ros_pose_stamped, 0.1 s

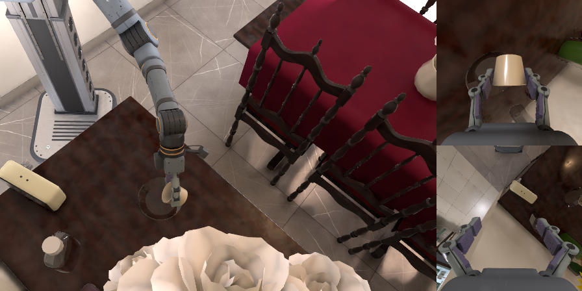R 607 21 408, 0 0 -100, 0 100 0, 106. L 651 498 78, 53 3 -85, 83 20 53, 61. Camera 965 471 1051, -43 15 -89, 6 99 14
right_pose: {position: {x: 0.6074, y: 0.0212, z: 0.4083}, orientation: {x: 0.000, y: -1.000, z: 0.001, w: 0.001}}
right_gripper: {position: 0.1059}
left_pose: {position: {x: 0.6510, y: 0.4976, z: 0.0779}, orientation: {x: 0.604, y: 0.746, z: 0.185, w: 0.208}}
left_gripper: {position: 0.0611}

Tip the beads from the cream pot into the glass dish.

right_pose: {position: {x: 0.6076, y: 0.0208, z: 0.4081}, orientation: {x: 0.000, y: -1.000, z: 0.001, w: 0.002}}
left_pose: {position: {x: 0.6504, y: 0.4935, z: 0.0693}, orientation: {x: 0.608, y: 0.731, z: 0.264, w: 0.163}}
left_gripper: {position: 0.0514}
